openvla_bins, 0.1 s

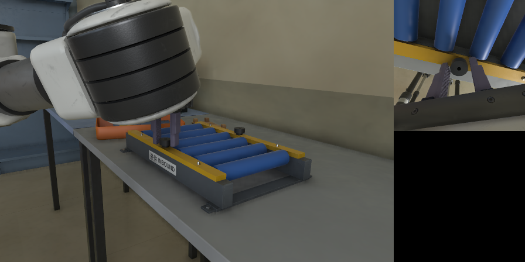R -68 18 630, -1 97 23, 89 11 -43, 34. Base. Camera 1043, 2 -97 -24

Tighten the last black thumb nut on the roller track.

128 128 128 128 119 126 51 128 128 128
